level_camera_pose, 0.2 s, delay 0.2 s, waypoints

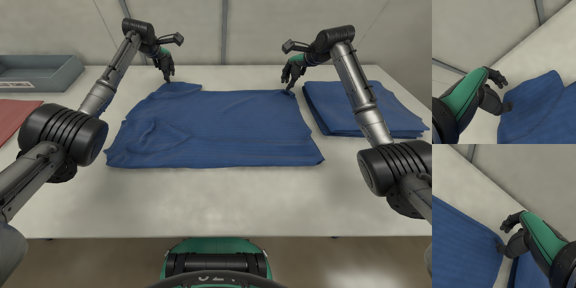R 282 358 541, 0 100 0, 1 0 100, 33, tips 16 25 124, 24 73 125, 6 73 125, -10 41 65, -21 39 59. L -195 360 597, 0 100 0, -1 0 -100, 42, tips 15 -18 124, 24 -75 125, 6 -75 125, -10 -40 66, -21 -39 60. Base. Head 0 43. Camera 1212, 0 82 57, 100 0 0
R570590385500600500501500600033t500500500i500500500m500500500r500500500l500500500 L451590399500600500499500400042t500500500i500500500m500500500r500500500l500500500 B500500500 E500500

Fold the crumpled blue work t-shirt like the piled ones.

R569596386501600500501500600040t500494501i500501501m500501500r500500501 L451596399500600500499500400039t500499500i500501500m500501500r500500501 B501500500 E499500
